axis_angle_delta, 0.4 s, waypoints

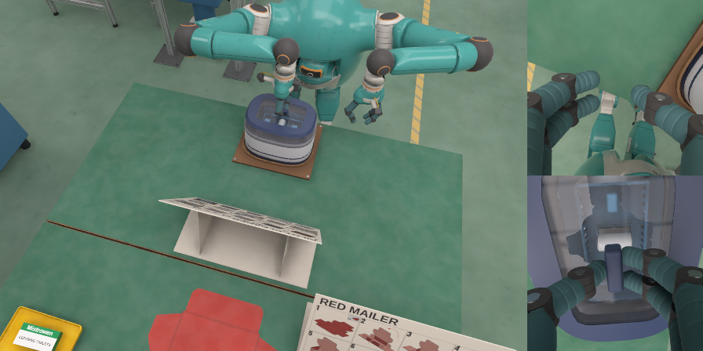R 422 -114 189, -1 -1 -100, -98 20 1, 9, tips 0 -14 145, 12 12 147, -12 12 147. L 421 142 172, 0 0 -100, 18 -98 0, 25, tips 0 22 145, 12 -21 146, -12 -21 146. Base. Camera 1225 -101 1100, -52 -4 -86, -9 100 0

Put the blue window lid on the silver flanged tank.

right position: 0.0 0.0 -0.9; rotation: 0.85 -0.53 0.07 0.3; gripper: 0.0; thumb: 0.0 1.6 -0.7; index: 0.0 -1.3 -0.5; middle: 0.0 -1.2 -0.5
left position: 0.0 0.0 0.0; rotation: -0.22 0.03 -0.97 0.2; gripper: 2.6; thumb: 0.0 0.0 0.0; index: 0.0 0.0 0.0; middle: 0.0 0.1 0.0
base: 0.0 0.0 0.0
